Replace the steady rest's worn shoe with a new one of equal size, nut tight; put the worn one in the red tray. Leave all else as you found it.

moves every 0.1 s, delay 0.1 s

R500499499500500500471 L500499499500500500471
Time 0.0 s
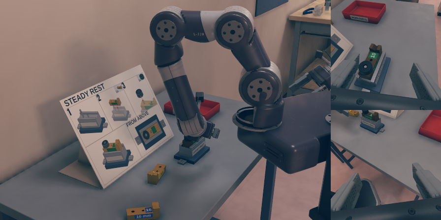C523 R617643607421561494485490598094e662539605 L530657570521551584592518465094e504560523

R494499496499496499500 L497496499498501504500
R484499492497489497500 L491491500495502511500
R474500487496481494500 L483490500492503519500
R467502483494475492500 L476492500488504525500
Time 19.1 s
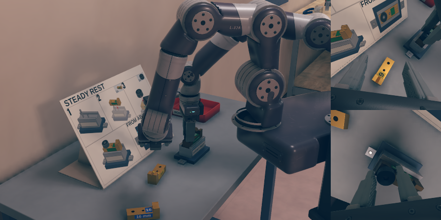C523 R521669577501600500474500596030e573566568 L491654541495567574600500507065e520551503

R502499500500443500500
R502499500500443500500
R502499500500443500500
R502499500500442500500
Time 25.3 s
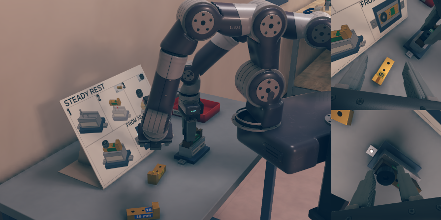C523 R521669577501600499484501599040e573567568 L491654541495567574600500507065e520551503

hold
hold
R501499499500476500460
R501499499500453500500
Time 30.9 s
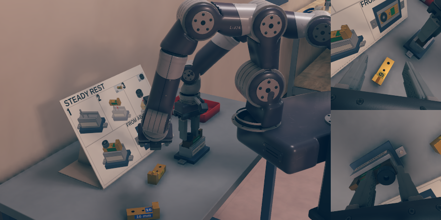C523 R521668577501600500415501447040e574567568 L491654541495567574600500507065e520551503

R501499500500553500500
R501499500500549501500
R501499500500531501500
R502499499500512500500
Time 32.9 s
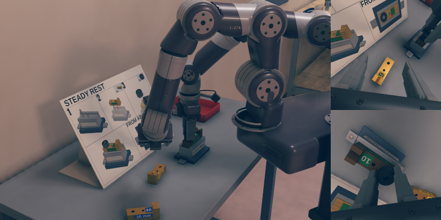C523 R521668577501600500535500406031e574567568 L491654541495567574600500507065e520551503

R501497499500447500500
R501497499500448500500
R501497499500448500500
R501497499500447500500
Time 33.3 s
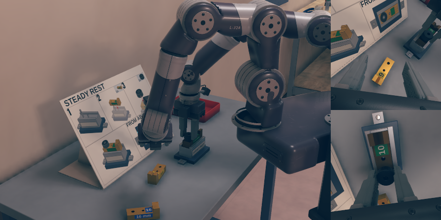C523 R521668577501600500590499457031e574567568 L491654541495567574600500507065e520551503

R501497499500447500500
R501496499500447500500
R502497499500447500500
R502499500500447500500
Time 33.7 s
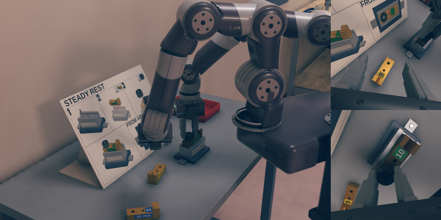C523 R521667577501600500595499533031e574566568 L491654541495567574600500507065e520551503

R502499500500447500500
R501499500500451500500
R501499500500469500500
hold
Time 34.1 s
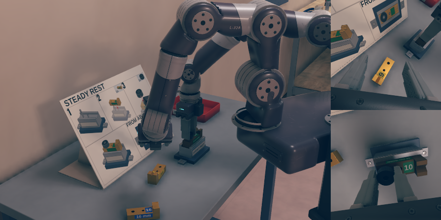C523 R521667577501600500547499588031e574566568 L491654541495567574600500507065e520551503

hold
hold
hold
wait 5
R502498499 L503499501
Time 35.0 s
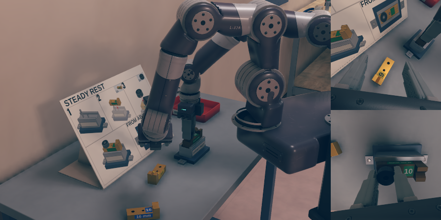C523 R521667577501600500538499593031e574566568 L491654541495567574600500507065e520551503

R502493499 L508497508500504500500
R504487501500500501500 L515496517500509500500
R514483511500503505500 L523497527500513500500
R526482522501508509500 L528500533501516500500
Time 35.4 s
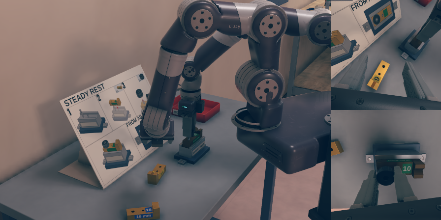C523 R521664577499600500538500593031e575564568 L495653546501567574600500498065e521550505

R536484530502512512500 L530502535501517500500
R541488534503513513500 L530502535501517500500
R543491536503514513500 L530503534500517500500
R541492535504515513500 L528504533500517500500
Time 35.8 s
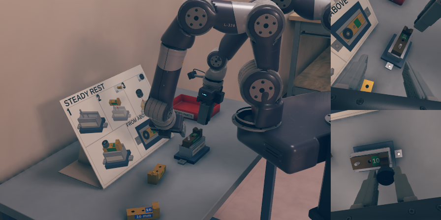C523 R536659590481598505552506585031e587550573 L507655561519567572597500474065e520551515

R532494528504513509500 L522503525501513500500
R524496521504509506500 L515502517501509500500
R519497515503507505500 L512502512501507500500
R517497513502506506500 L511502512501507500500
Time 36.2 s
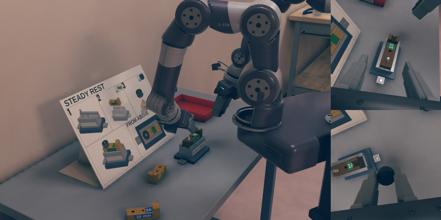C523 R548657601470594514565510576031e598543577 L515656572532567567591500458065e520552524

R518497515502507506500 L512502513500507500500
R527496524503510509500 L512502512500506500500
R538495534505515513500 L511502511500506500500
R545494539507518514500 L508501507
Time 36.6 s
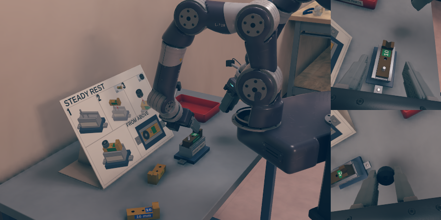C523 R557656609461590522573515567031e605542579 L519658577538567564586500449065e520554529

R547493542510519513500 L504500503
R547493541511520513500
R547493540512521512500
R547494541512521511500
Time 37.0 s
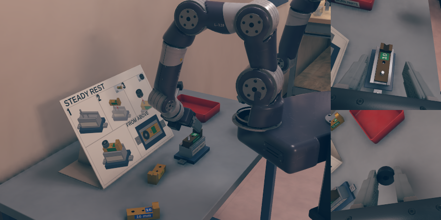C523 R575653626453576544585524548031e617543583 L521658578540567563585500447065e520555531

R548495540513521511500
R539497532511517508500
R527498521507511504500
R514499511504506502500
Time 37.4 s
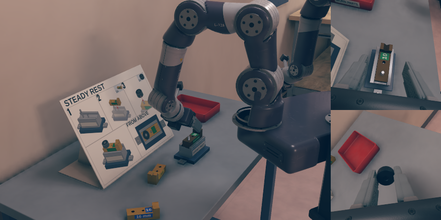C523 R592652640458562566591530529031e624548589 L521658579539567563585500447065e520555531

R506499504
hold
R501499499
Re483495526
hold
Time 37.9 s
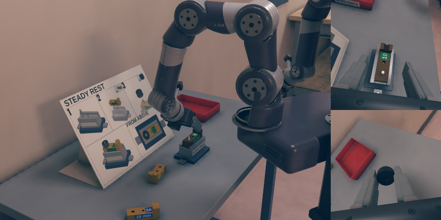C523 R594652642459560569591531527031e625549591 L520658578539567563585500447065e520555531

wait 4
R500498499 L500499499
hold
hold
hold
L505503506500501500483
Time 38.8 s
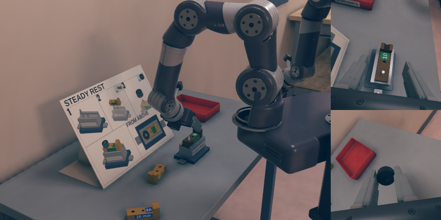C523 R594651642459560569591531527031e625549591 L520658578539567563585500447065e520555531

L510509513
L512516516501500501500
L511521515
L507521510
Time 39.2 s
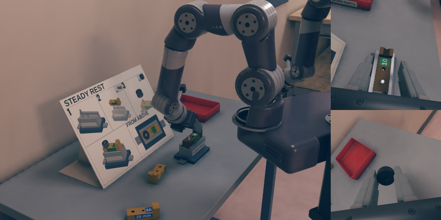C523 R594651642459560569591531527031e625549591 L524663584540567563584500446048e520558534

L504518505
L502512501
L501507500
L501503499
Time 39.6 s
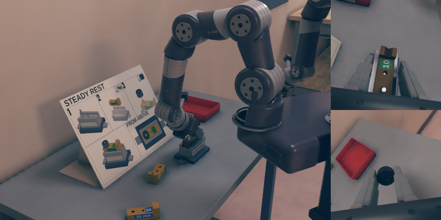C523 R594651642459560569591531527031e625549591 L525670586540567563585500447048e519565538

hold
hold
hold
L500499499500500500460
L501499499500500500460
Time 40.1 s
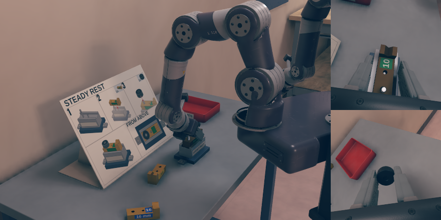C523 R594651642459560569591531527031e625549591 L525671586539567563585501447048e519566538

L501499500500500500471
L501499500
L501497499
L501492499
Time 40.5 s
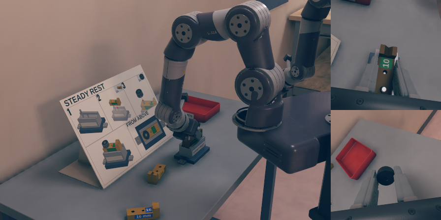C523 R594651642459560569591531527031e625549591 L525671586540567563585500447030e519566538

L501486500
L501480499
L501476501
L500472504501499500500
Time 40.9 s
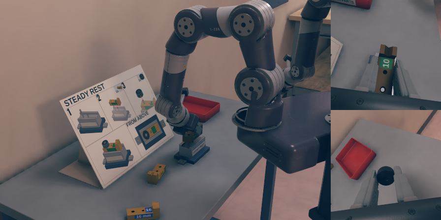C523 R594651642459560569591531527031e625549591 L525665586539567563585500447030e520562537

L498474517501496500500
L495480535501492500500
L493485548500489500500
L493487552500487500500
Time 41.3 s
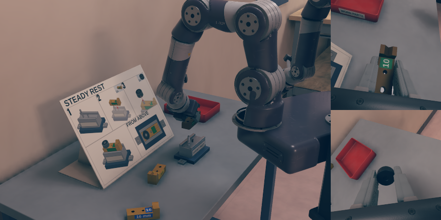C523 R594651642460560569591531527031e625549591 L524657596534567566589500454030e525555539

L492489552501486500500
R501499499 L492490551501486500500
L492491550501487500500
L492492551500487500500
